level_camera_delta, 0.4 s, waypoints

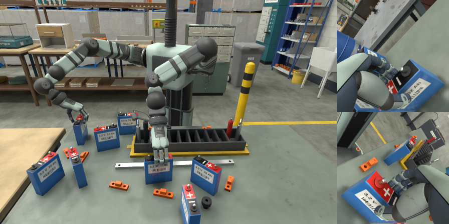R -409 464 774, 0 100 0, 99 0 17, 39, tips 13 14 105, 18 65 105, 3 65 105, -10 66 102. L -32 464 520, 0 100 0, -19 0 98, 39, tips 13 -14 105, 18 -65 105, 3 -66 105, -10 -66 102. Base. Camera 572, 1 47 88, 100 -2 0

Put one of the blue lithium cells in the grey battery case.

R501501501500500500501t500500500i500499500m500500500r500500500 L501501501500500500501t500500500i500501500m500500500r500500500 B500500500
